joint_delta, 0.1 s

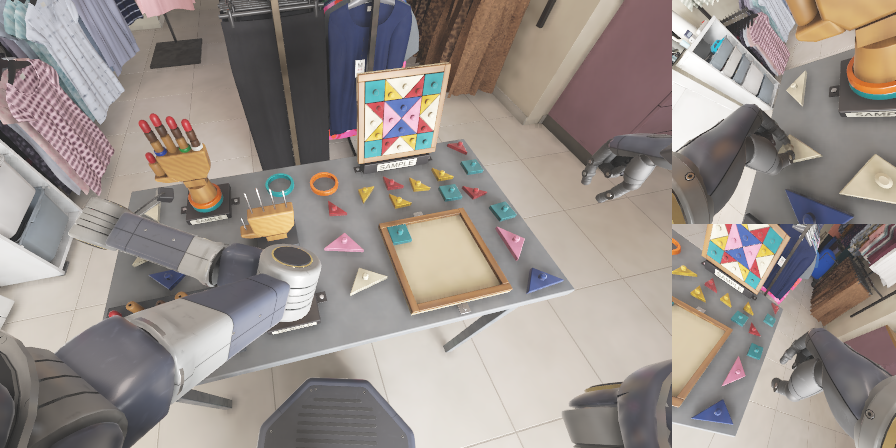R joints 88 97 -89 87 105 -55 -13, 481 -460 222, 0 0 -100, 99 17 0, 14, tips 15 26 125, 16 67 126, 6 44 74, -10 40 66, -21 40 59. L joints -27 53 92 102 -37 -61 -26, 439 451 37, 0 0 -100, -64 -77 0, 2, tips 15 -32 124, 16 -56 125, 6 -43 72, -10 -40 64, -21 -39 57. Torso joints 527. Base. Head 2 55. Camera 105 1 618, 57 2 -82, 3 -100 0

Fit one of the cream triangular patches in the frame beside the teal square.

R501500500500501500499501t500500500i500499500m500500500r500500500l500500500 L479534481547462463494498t501487497i502512495m500500497r500500498l501500497 B500500500
